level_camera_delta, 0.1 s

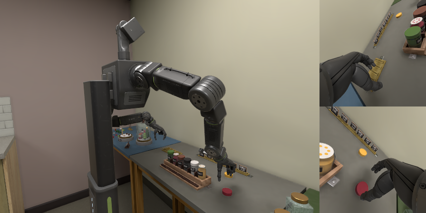R 300 440 803, 0 100 0, 81 -1 58, 68, tips 13 -1 105, 20 79 105, 6 80 105, -9 34 55, -18 33 50. L -12 384 1275, 0 100 0, -100 0 -7, 45, tips 13 -10 105, 20 -68 105, 6 -68 106, -9 -34 55, -18 -33 50. Base. Camera 1341, 0 11 99, 100 3 0

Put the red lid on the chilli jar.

R509534487500503499501t500500500i500500500m500500500r500500500l500500500 L500500500500500500501t500500500i500501500r500500500l500500500 B500500500
